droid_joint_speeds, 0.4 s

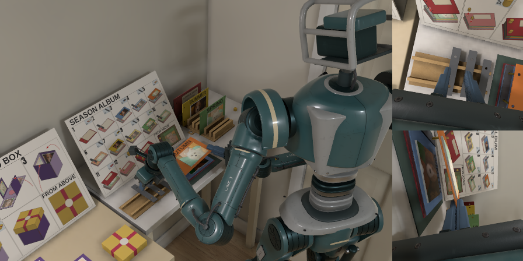R joints 26 -7 -90 75 -70 -43 3, 361 266 61, 72 69 -2, -6 10 99, 1. L joints -41 30 47 124 -138 80 20, 244 528 58, 34 22 -91, 56 -83 2, 28. Torso joints 474. Base. Camera -867 652 1155, 76 -20 -62, -26 -96 0

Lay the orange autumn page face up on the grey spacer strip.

[0.01, -0.04, -0.09, -0.21, -0.16, -0.03, 0.27, 1.00, 0.01, -0.05, -0.09, -0.17, -0.06, -0.19, -0.10, 0.75, -0.001, 0.000, 0.000, 0.000]
